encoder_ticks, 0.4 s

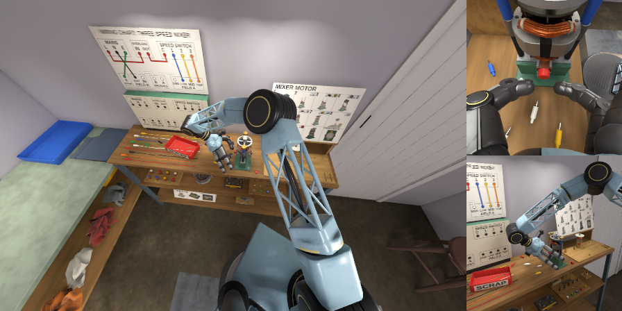R joints -46 60 34 79 -57 97 -109, 478 538 76, 31 -67 -67, -91 -42 0, 29, tips 0 -28 158, 30 125 157, 0 25 160, -30 125 157. Torso joints 530. Camera 15 241 806, 50 31 -81, 53 -85 0
1528,2734,2438,2950,1402,3154,807,29,0,-28,158,30,125,157,0,25,160,-30,125,157,530

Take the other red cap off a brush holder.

1588,2693,2468,3015,1416,3069,806,29,0,-27,158,30,125,157,0,25,160,-30,125,157,530
